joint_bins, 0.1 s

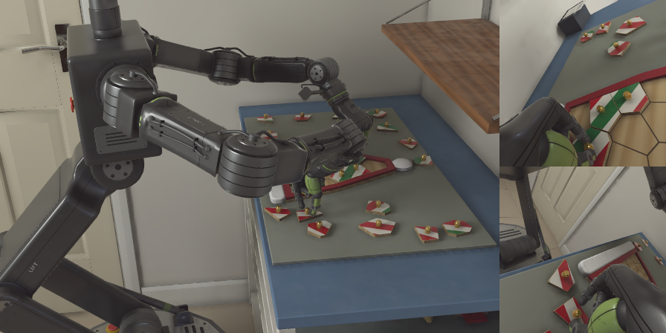R joints 77 62 -91 99 120 -70 -82, 394 -234 34, 0 1 -100, -34 94 1, 12, tips 15 28 124, 15 65 126, 6 43 74, -10 40 66, -21 39 60. L joints 67 14 -66 68 69 -60 -10, 588 -23 39, -1 -1 -100, -56 83 0, 2, tips 16 -33 124, 17 -55 126, 6 -45 63, -10 -42 56, -22 -42 51. Torso joints 346. Base. Camera -10 -1425 757, 20 87 -44, 97 -25 -4

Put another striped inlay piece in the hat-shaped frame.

128 128 128 128 128 128 128 13 128 128 128 128 127 128 128 128 128 128 128 128 128 128 128 128 128 128 128 128 128 128 7 128 132 129 128 125 129 128 128 128 128 128 128 128 128 128 128 128 128 128
